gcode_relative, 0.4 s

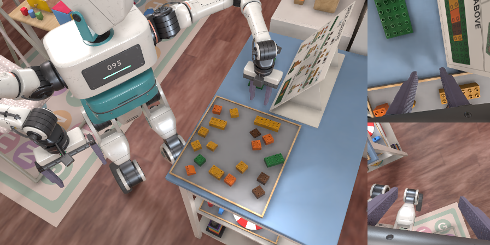R 369 -241 990, 0 0 -100, 0 -100 0, 128. L 354 450 816, -1 1 -100, 88 48 0, 46. Camera 932 -99 1829, -53 20 -82, 50 86 -11

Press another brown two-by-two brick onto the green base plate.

T1 G91 G1 X0.0 Y-0.1 Z0.0
T2 G91 G1 X84.4 Y-65.5 Z-0.1 A0.2 B0.0 C-2.6 S46.3
